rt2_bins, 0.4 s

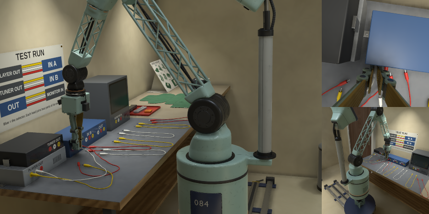R -28 -639 859, 0 -8 -100, -100 2 0, 11. Base. Camera 1545 311 1434, -92 -31 -23, -31 95 -5

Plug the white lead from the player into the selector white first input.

0 128 126 128 128 128 128 255 128 128 128
